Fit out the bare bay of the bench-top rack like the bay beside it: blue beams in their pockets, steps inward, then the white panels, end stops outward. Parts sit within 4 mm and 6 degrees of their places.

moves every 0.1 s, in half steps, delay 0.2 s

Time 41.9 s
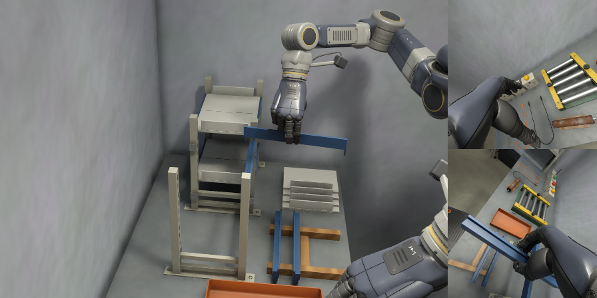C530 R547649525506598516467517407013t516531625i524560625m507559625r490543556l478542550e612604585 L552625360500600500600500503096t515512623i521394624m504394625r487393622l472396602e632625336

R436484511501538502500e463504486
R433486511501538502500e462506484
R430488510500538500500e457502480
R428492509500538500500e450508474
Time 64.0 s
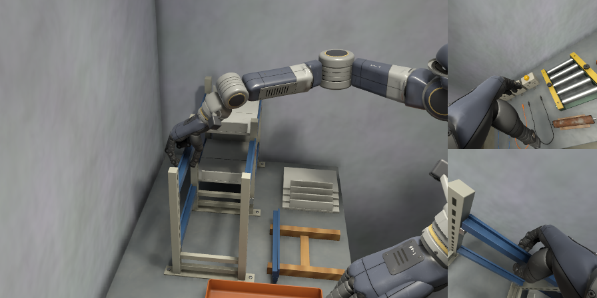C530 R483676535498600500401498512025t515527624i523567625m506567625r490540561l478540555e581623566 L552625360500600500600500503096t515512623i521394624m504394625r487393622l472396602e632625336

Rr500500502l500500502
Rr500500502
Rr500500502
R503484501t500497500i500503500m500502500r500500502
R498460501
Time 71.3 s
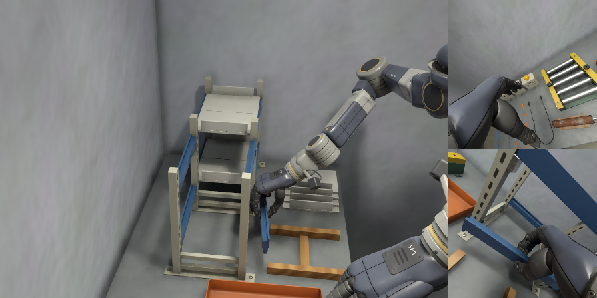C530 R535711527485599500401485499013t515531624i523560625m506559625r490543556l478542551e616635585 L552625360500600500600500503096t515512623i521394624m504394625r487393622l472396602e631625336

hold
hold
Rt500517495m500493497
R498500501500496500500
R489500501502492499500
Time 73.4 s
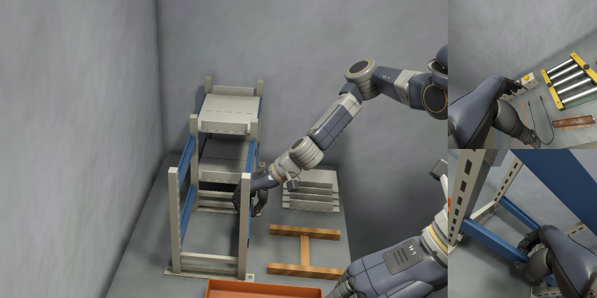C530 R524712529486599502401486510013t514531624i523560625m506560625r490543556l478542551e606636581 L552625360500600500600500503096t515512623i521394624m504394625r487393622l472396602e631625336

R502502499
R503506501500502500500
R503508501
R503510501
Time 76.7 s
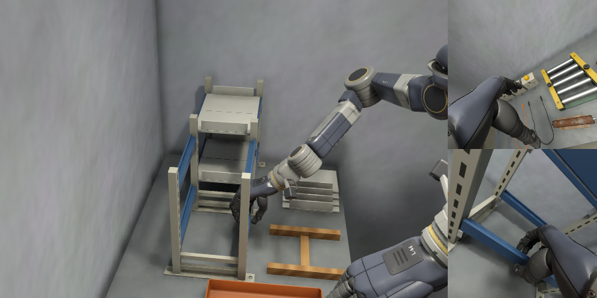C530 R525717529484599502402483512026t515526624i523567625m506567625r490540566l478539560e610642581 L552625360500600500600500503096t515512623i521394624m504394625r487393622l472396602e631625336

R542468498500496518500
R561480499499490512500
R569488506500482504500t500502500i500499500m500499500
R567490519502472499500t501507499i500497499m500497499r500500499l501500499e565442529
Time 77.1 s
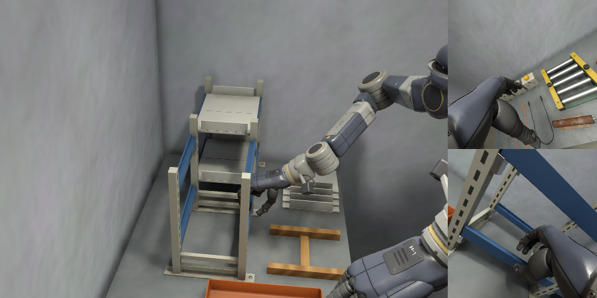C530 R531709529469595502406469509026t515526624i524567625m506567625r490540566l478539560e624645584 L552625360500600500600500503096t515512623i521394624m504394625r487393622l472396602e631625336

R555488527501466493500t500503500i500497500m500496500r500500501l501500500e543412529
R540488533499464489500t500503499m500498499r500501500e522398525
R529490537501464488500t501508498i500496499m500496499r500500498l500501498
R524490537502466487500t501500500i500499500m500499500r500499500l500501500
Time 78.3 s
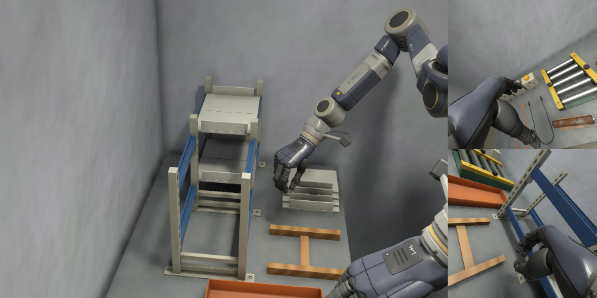C530 R555702548490599493421488439015t515532624i524562626m506562625r490540566l478539560e630600588 L552625360500600500600500503096t515512623i521394624m504394625r487393622l472396602e631625336

R530496540509466491500
R531498545510464493500e500500500
R533504553509464495500e510516506
R538510559509464495500e518526509
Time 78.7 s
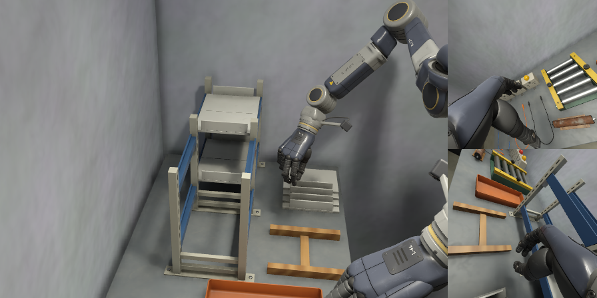C530 R561701557498600497440497420016t515531624i524562626m506562625r490540566l478539560e629596587 L552625360500600500600500503096t515512623i521394624m504394625r487393622l472396602e631625336

R543516568511464494500e518532509
R547522579511464494500e521542509
R546528578509466495500
R543536568510470497500
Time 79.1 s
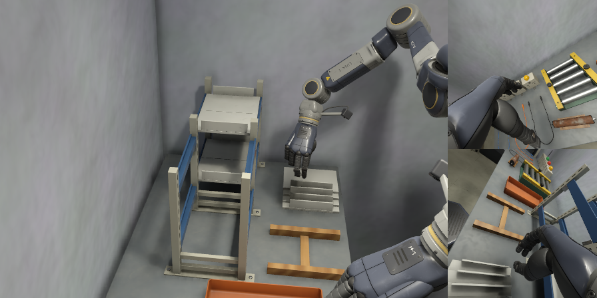C530 R569704571501600505464505407016t515531624i524562626m506562625r490540566l478539560e634604589 L552625360500600500600500503096t515512623i521394624m504394625r487393622l472396602e631625336

R532540548508474498500
R521546527508482498500e497540504
R511538512508488498500e504538503
R505518504e503520501
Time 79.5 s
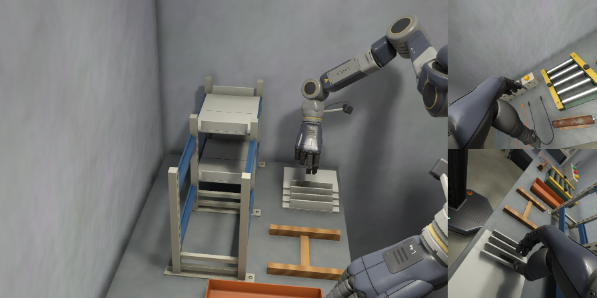C530 R577712584502599511485511402016t515531624i524562626m506562625r490540566l478539560e633611590 L552625360500600500600500503096t515512623i521394624m504394625r487393622l472396602e631625336

R503502501e496502500
hold
hold
R501518497
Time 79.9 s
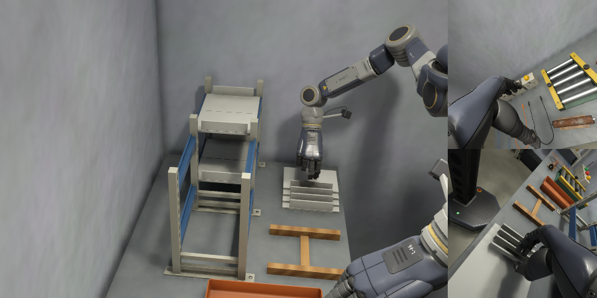C530 R578716586502599514488514402016t515531624i524562626m506562625r490540566l478539560e633614590 L552625360500600500600500503096t515512623i521394624m504394625r487393622l472396602e631625336

R501536497501502502500
R503538501503502501500
R505526509507500501500e504524500
R504516516513500500500e509514500
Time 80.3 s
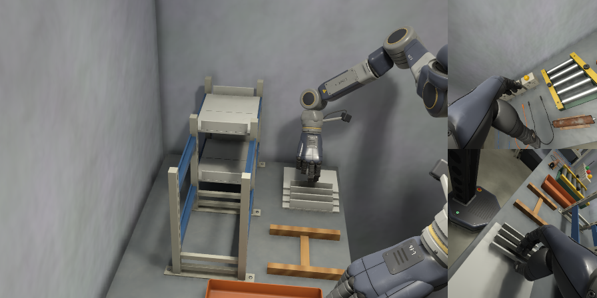C530 R578721585502599514487514402016t515531624i524562626m506562625r490540566l478539560e632618590 L552625360500600500600500503096t515512623i521394624m504394625r487393622l472396602e631625336

R506510520517500498500
R504510516523500497500e496494500
R501514506526500498500t500504500i500495500e496498500
R500510500517500498500t500505500i500494500
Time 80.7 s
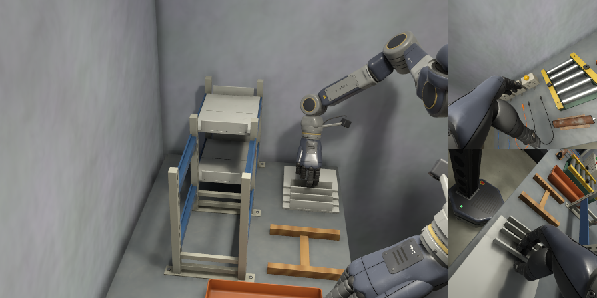C530 R579725589503597525488525404016t515531624i524562626m506562625r490540566l478539560e633619590 L552625360500600500600500503096t515512623i521394624m504394625r487393622l472396602e631625336

R502506499t500505500i500493499
Rt500505500i500499499
Rt500504500
R504504498500500500500t500504500
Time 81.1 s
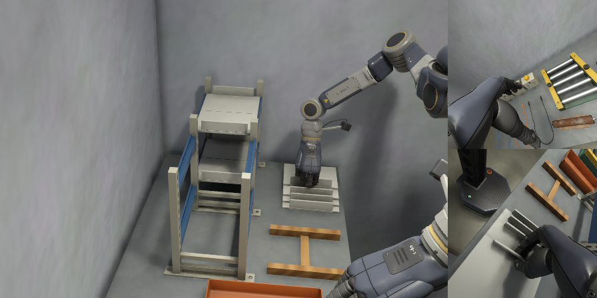C530 R579726590504594534488534407007t515536624i524557626m506560624r490540566l478539560e633618590 L552625360500600500600500503096t515512623i521394624m504394625r487393622l472396602e631625336

Rt500505500
R503502496t500505498i499498499m500499500l500500499
Rt501511495i499494498m500496498r500500497l500500497
Rt501515493i498491497m500494497l501500497
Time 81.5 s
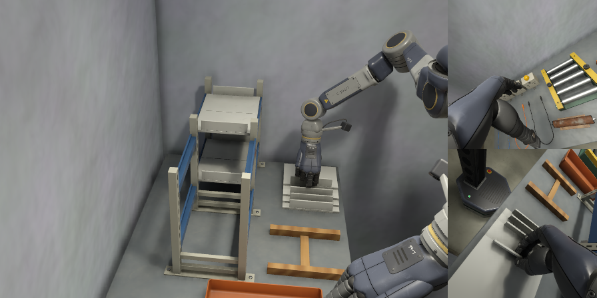C530 R579726590504594534488534407004t515540625i524559625m506560624r490540566l478539560e633618590 L552625360500600500600500503096t515512623i521394624m504394625r487393622l472396602e631625336

Rr500500497
R504498498m500496499r500500497l501501498
R504484498l501501498
R502466499r500500497l500500498
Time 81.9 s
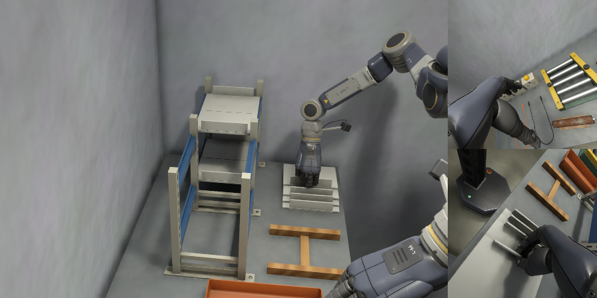C530 R579726590504594534488534407001t515542623i523557625m506557623r490540563l479539557e633619590 L552625360500600500600500503096t515512623i521394624m504394625r487393622l472396602e631625336

R503450501m499495498r500500497l500500498
R502442499
R502446499i499493498r500501498l500501498
R502456499
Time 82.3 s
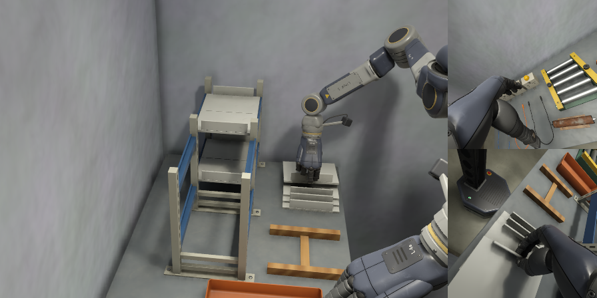C530 R579719590504594534488534407001t515541623i523557625m506558624r490540559l479540554e635612590 L552625360500600500600500503096t515512623i521394624m504394625r487393622l472396602e631625336

R502474499
Rr499501499l500501498
hold
hold
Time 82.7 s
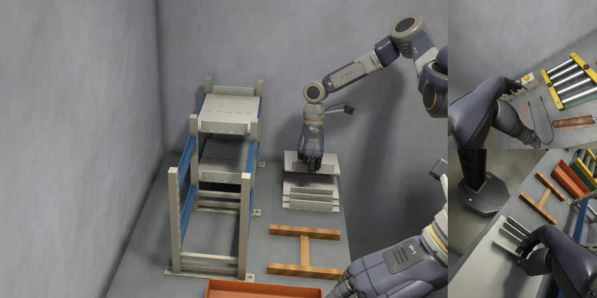C530 R579711590504594534488534407001t515541624i523557625m506558624r490541558l478541552e636607589 L552625360500600500600500503096t515512623i521394624m504394625r487393622l472396602e631625336

Rr500501499
hold
R502498499e483482498
Re465464494
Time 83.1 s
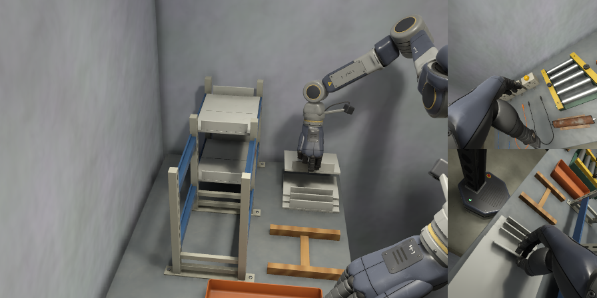C530 R579712590504594534488534407001t515541624i523557625m506558624r490542556l478542551e636608589 L552625360500600500600500503096t515512623i521394624m504394625r487393622l472396602e631625336

Re459458490
Re458462488
Re459462486
R501492488498510505500t502513495r500501500
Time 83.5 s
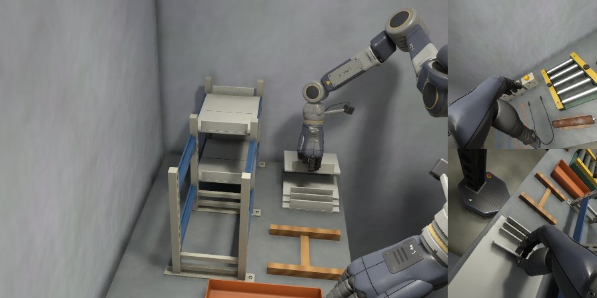C530 R579712590504594534488534407001t515541624i523557625m506558624r490542556l478542550e628600588 L552625360500600500600500503096t515512623i521394624m504394625r487393622l472396602e631625336

R501486472493522513500e538496503
R503484462490528519500e566508508
R504484460490530519500e564506505
R501484459492530520500e556500500
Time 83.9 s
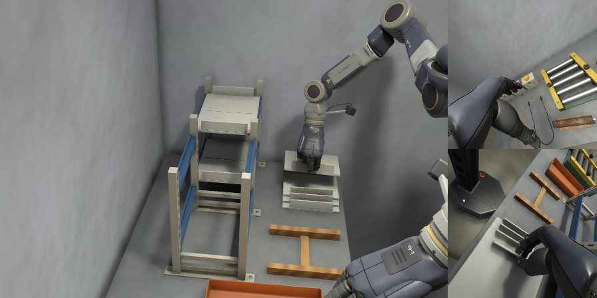C530 R578710586502595530476530408001t515541624i523557625m506558624r490543556l478542550e634597588 L552625360500600500600500503096t515512623i521394624m504394625r487393622l472396602e631625336

R500484457493530522500e554496496
R500482457493530522500e551492493
R501484459493530522500
R501484459496530522500
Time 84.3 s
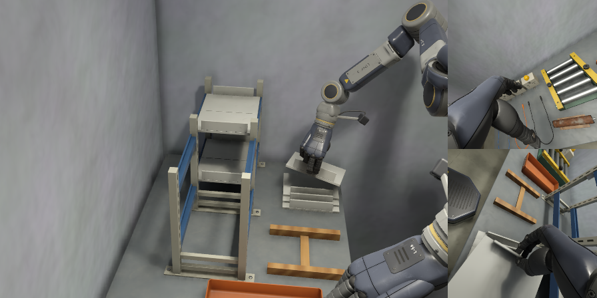C530 R578707577493597525452518414001t515541624i523557625m506558624r490543556l478542550e646597587 L552625360500600500600500503096t515512623i521394624m504394625r487393622l472396602e631625336

R503484458498530522500
R502484456500532521500
R502484456501532522500
R499484455503530523500
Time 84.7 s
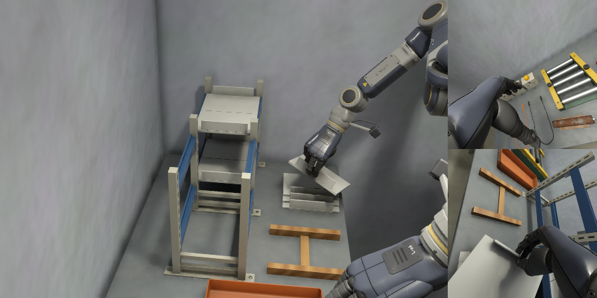C530 R577704568483595525431506428001t515541624i523557625m506557624r490543556l478542550e655596585 L552625360500600500600500503096t515512623i521394624m504394625r487393622l472396602e631625336

R499484455504530520500
R494480451503532519500
R490476447503534519500
R483468441500534513500t500513495i499492497
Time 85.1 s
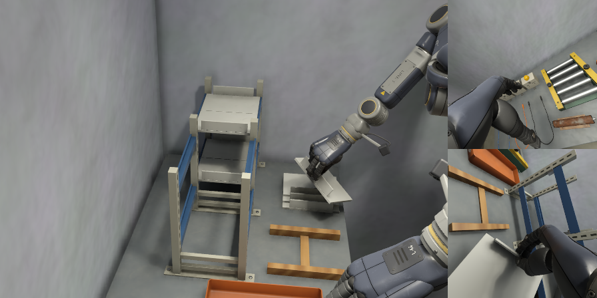C530 R576700558475591531416495446001t516541624i523557625m506557624r490543556l478542550e656599585 L552625360500600500600500503096t515512623i521394624m504394625r487393622l472396602e631625336

R475458436498536508500
R463448431491534500500e398524518
R455442431483528493500e388500503
R449438434477524487500e391464490
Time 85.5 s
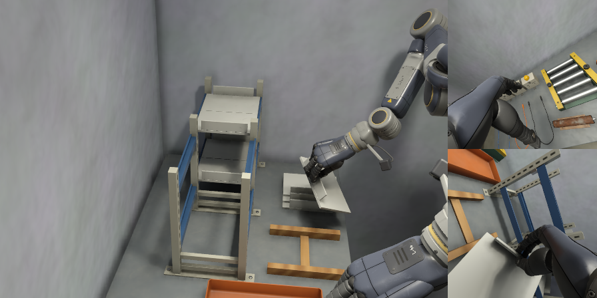C530 R571693544476590536406487470001t516541624i523557625m506556624r490543556l478542550e640605589 L552625360500600500600500503096t515512623i521394624m504394625r487393622l472396602e631625336

R451438438475520486500e410454480
R469458455479512491500e455474488
R491482482e486492496
hold
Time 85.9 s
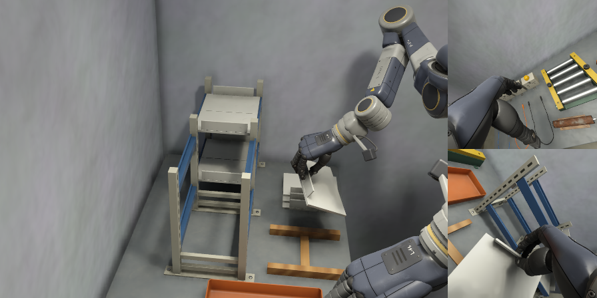C530 R560680530488597523401491487001t515541624i523557625m506556624r490543556l478542550e622599586 L552625360500600500600500503096t515512623i521394624m504394625r487393622l472396602e631625336

hold
hold
hold
hold
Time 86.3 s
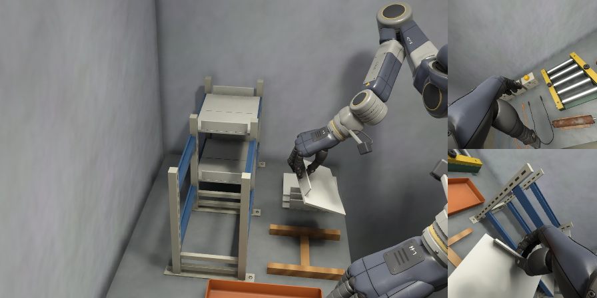C530 R560679529489597521401492489001t515541624i523557625m506556624r490543556l478542550e622599586 L552625360500600500600500503096t515512623i521394624m504394625r487393622l472396602e631625336

R500500500
hold
hold
hold
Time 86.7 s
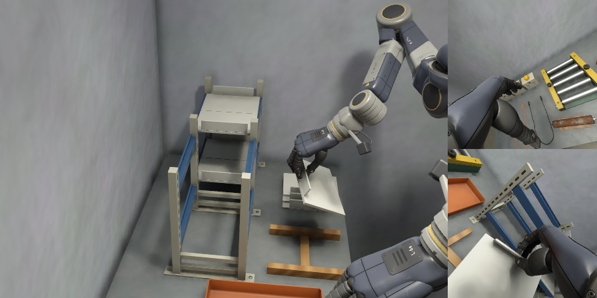C530 R560680529489597521401492489001t515541624i523557625m506556624r490543556l478542550e622599587 L552625360500600500600500503096t515512623i521394624m504394625r487393622l472396602e631625336

Re508524507
Re518552513
Re527570517
Re526578511
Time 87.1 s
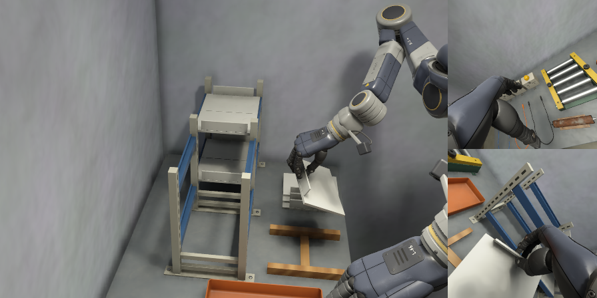C530 R560680529489597521401492489001t515541624i523556625m506556624r490543556l478542550e624604588 L552625360500600500600500503096t515512623i521394624m504394625r487393622l472396602e631625336

Re527578508
Re523578501
Re520576496
Re520578491
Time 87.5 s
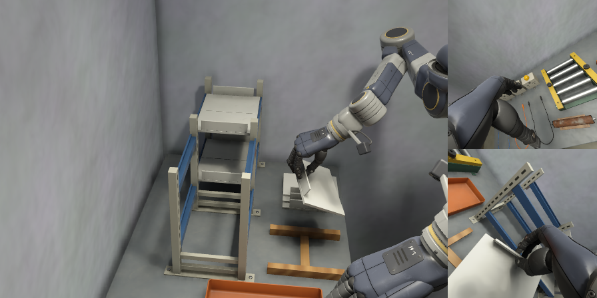C530 R560680529489597521401492489001t515541624i523556625m506556624r490543556l478542550e630622590 L552625360500600500600500503096t515512623i521394624m504394625r487393622l472396602e631625336

Re522582486
Re519580481
Re516576475
Re512574471
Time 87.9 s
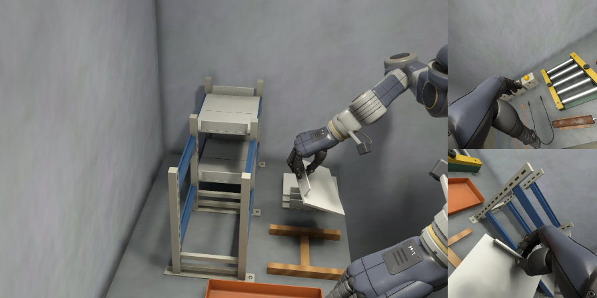C530 R560680529490597521401492489001t515541624i523556625m506556624r490543556l478542550e636639587 L552625360500600500600500503096t515512623i521394624m504394625r487393622l472396602e631625336

R488482499499502494500e473542483
R472462494497504486500
R450446495492506477500t500513495i499492497m500498499
R431440498490508469500e377432502
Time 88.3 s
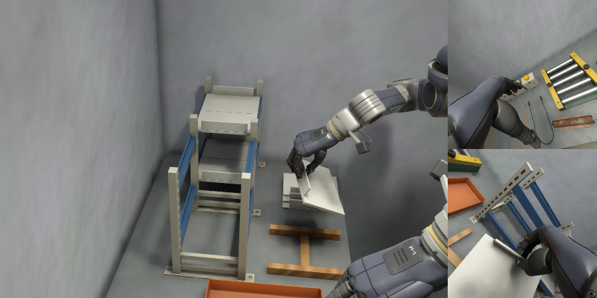C530 R558677529493598520401495490001t515541624i523556625m506556624r490543556l478542550e630648583 L552625360500600500600500503096t515512623i521394624m504394625r487393622l472396602e631625336

R425438499488508465500e384420494
R424440502487508466500e399432481
R419446505489508470500e410446471
R407454508489510474500e413454460
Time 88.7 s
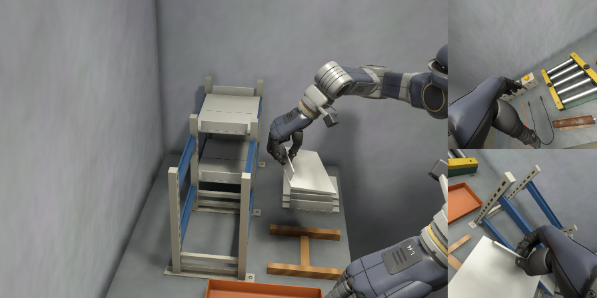C530 R544665528517598513402517495001t515541624i524556625m506557624r490543556l478542550e605634581 L551625360500600500600500503096t515512623i521394624m504394625r487393622l472396602e631625336

R398468513492512484500e422460455
R393484516495512496500e436470457
R391494517499510503500e444480455
R390498520500510509500
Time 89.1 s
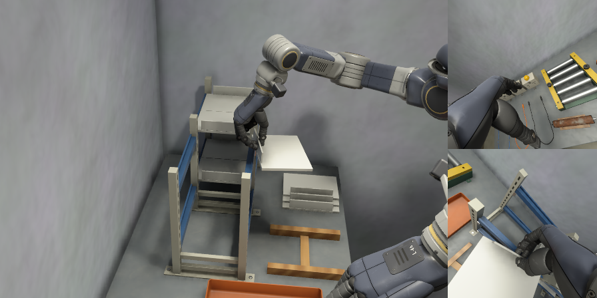C530 R523657529533594503406533500001t515541624i524556625m506558624r490543556l478542550e589625572 L552625360500600500600500503096t515512623i521394624m504394625r487393622l472396602e632625336

R392500519501512511500
R397504519502512512500
R415506515504510516500
R441508513504506520500
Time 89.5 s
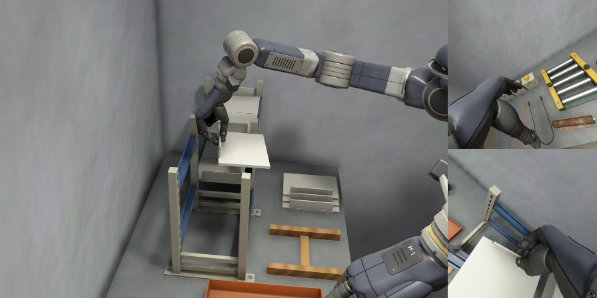C530 R499657532529596500404529507001t515541624i524556625m506558624r490543556l478542550e577622561 L552625360500600500600500503096t515512623i521394624m504394625r487393622l472396602e632625336

R476512510506504528500
R507516510505502536500
R531526506505502536500
R541540501503500532500e559556548
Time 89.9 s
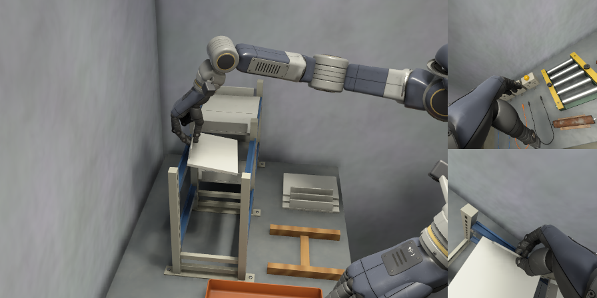C530 R488659534512599502401512511001t515541624i524556625m506558624r490543556l478542550e579626563 L552625359500600500600500503096t515512623i521394624m504394625r487393622l472396602e632625336

R550560496t502512495m500496498e554556535
R556576495500502500500e543548520
R546572498498508483500e517530502
R531556504495514473500e492512489
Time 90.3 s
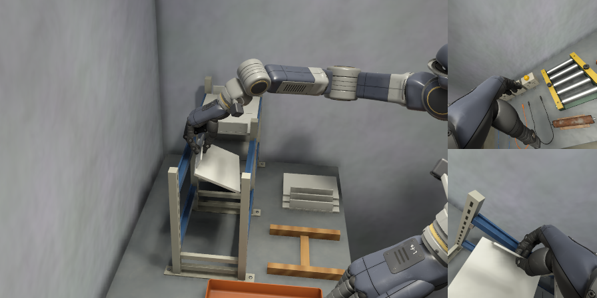C530 R496670534494600504401494511001t515541624i524556625m506558624r490543556l478542550e592638571 L552625360500600500600500503096t515512623i521394624m504394625r487393622l472396602e632625336

R518544509494518467500e474496480
R512538510494522467500e466490475
R509530513492526472500
R508528516492530477500
